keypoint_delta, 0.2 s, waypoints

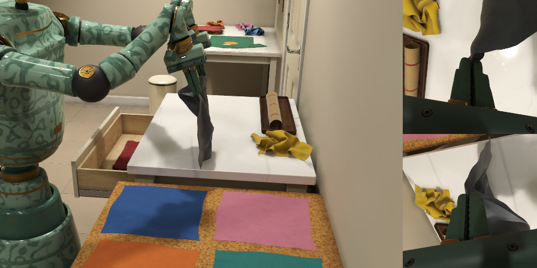R -7 387 1266, 34 94 1, -94 33 9, 2. L 8 387 1457, 33 94 -6, -94 34 8, 2. Base. Camera 1461, 1 38 92, 100 -2 0

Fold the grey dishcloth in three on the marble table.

R498463497510494495519494494 L498463505520493503511494504 B500500500
